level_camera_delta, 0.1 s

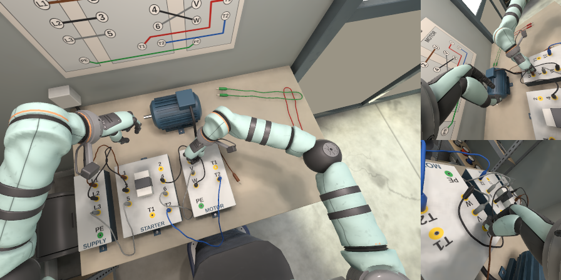R -16 705 181, 0 100 -1, -86 -1 -51, 0, tips 29 55 86, 17 35 53, 5 33 53. L -168 483 179, 0 100 0, -67 0 -74, 10, tips 13 -23 104, 13 -55 106, 6 -37 62. Base. Camera 781, 6 94 33, 100 -6 0

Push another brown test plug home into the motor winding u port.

R501513498501500499500t500500500m500501501 L500500500500500500499t500500500i500500500m500500500 B500500500
